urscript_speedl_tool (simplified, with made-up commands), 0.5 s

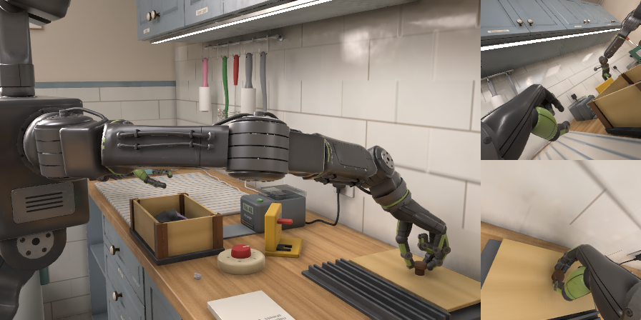R 349 358 878, 0 100 -1, 100 0 3, 18, tips 15 32 123, 24 64 125, 6 66 125, -10 40 59, -21 40 54. L -223 290 1357, 80 55 -25, -52 84 17, 11, tips 15 -28 124, 16 -65 125, 6 -43 74, -10 -40 66, -21 -39 59. Base. Camera 406, 0 17 99, 100 1 0

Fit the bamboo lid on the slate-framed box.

right: speedl(in_tool([0.001, 0.000, -0.013, 0.00, 0.00, 0.00]), a=5)
right: rq_move(246)
right: set_thumb([0.000, 0.000, 0.000])
right: set_index([0.000, 0.000, 0.000])
right: set_middle([0.000, 0.000, 0.000])
right: set_ring([-0.002, 0.003, -0.006])
right: set_little([-0.001, 0.003, -0.005])
left: speedl(in_tool([0.000, 0.000, 0.001, 0.00, 0.00, 0.00]), a=5)
left: rq_move(226)
left: set_thumb([0.000, 0.000, 0.000])
left: set_index([0.000, 0.000, 0.000])
left: set_middle([0.000, 0.000, 0.000])
left: set_ring([0.000, 0.000, 0.000])
left: set_little([0.000, 0.000, 0.000])
set_base([0.000, 0.000, 0.000])
